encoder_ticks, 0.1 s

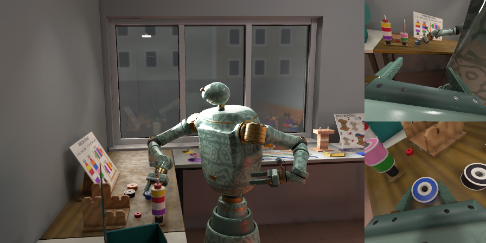R joints 68 40 -90 116 26 -61 -95, 527 -63 839, 69 41 -60, 50 -86 0, 59. L joints -66 5 50 136 164 -93 103, 148 284 943, 62 -77 -15, -78 -63 -4, 110. Torso joints 275. Base. Camera 1172 1167 1419, -56 -81 -14, -82 57 -2
2820,2505,1024,3370,2346,1352,965,59,1294,2108,2622,3601,3909,994,3217,110,275,0,0,2048

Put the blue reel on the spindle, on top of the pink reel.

2871,2505,1035,3417,2429,1308,953,55,1295,2108,2622,3601,3909,994,3217,110,275,0,0,2048
